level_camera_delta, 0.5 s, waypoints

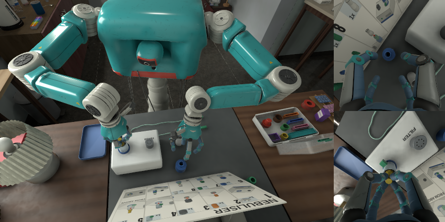R -165 535 277, -1 100 0, 15 0 -99, 8, tips 0 -12 121, 11 0 120, 0 10 119, -11 0 120. L 70 594 268, -14 90 -40, -99 -13 5, 69, tips 0 41 123, 41 0 123, 0 -41 123, -41 0 123. Base. Camera 696, 0 80 61, 100 0 0

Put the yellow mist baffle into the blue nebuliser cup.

R500512500500500500492t500527479i465498468m500468472r535498468 L500500500500500500501t500500500i500500500m500499500r500500500 B500500500
